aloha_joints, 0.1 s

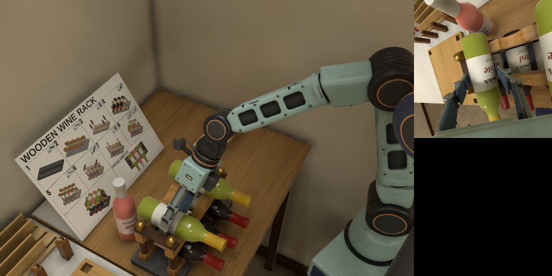R joints -30 10 8 114 27 38 2, 377 375 175, 9 45 -89, 31 -86 -41, 69. Torso joints 309. Base. Camera -145 724 1070, 53 -47 -71, -65 -76 0
[-0.523, 0.181, 0.146, 1.989, 0.476, 0.656, 0.035, 0.50, 0.309, 0.000, 0.000, 0.000]

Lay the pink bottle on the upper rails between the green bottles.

[-0.516, 0.158, 0.143, 1.991, 0.473, 0.679, 0.035, 0.50, 0.309, 0.000, 0.000, 0.000]
